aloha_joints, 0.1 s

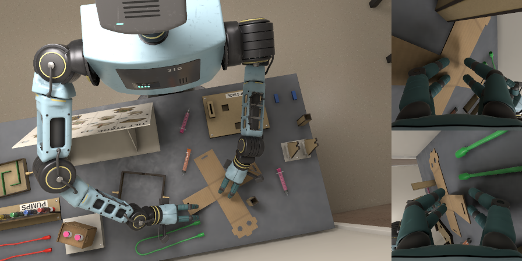R joints 66 20 -122 66 -2 24 -117, 458 24 823, 5 78 -62, -3 -62 -78, 41, tips 19 -28 131, 19 29 132, -19 28 130, -19 -28 131. L joints -25 14 -7 109 29 -46 148, 394 166 808, 53 -36 -77, 63 -44 64, 25, tips 19 21 131, 19 -21 131, -19 -20 131, -19 21 131. Torso joints 814. Base. Camera 446 43 2101, -21 3 -98, 13 99 0
[-0.429, 0.241, -0.129, 1.894, 0.508, -0.810, 2.577, 0.22, 0.019, 0.021, 0.131, 0.019, -0.021, 0.131, -0.019, -0.020, 0.131, -0.019, 0.021, 0.131, 1.149, 0.350, -2.135, 1.147, -0.038, 0.411, -2.043, 0.36, 0.019, -0.028, 0.131, 0.019, 0.029, 0.132, -0.019, 0.028, 0.130, -0.019, -0.028, 0.131, 0.814, 0.000, 0.000, 0.000]

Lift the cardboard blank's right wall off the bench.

[-0.423, 0.240, -0.134, 1.875, 0.515, -0.797, 2.569, 0.27, 0.019, 0.021, 0.132, 0.019, -0.026, 0.132, -0.019, -0.032, 0.133, -0.019, 0.021, 0.131, 1.325, 0.327, -2.242, 1.355, -0.022, 0.265, -1.907, 0.36, 0.019, -0.028, 0.131, 0.019, 0.029, 0.132, -0.019, 0.028, 0.130, -0.019, -0.028, 0.131, 0.814, 0.000, 0.000, 0.000]
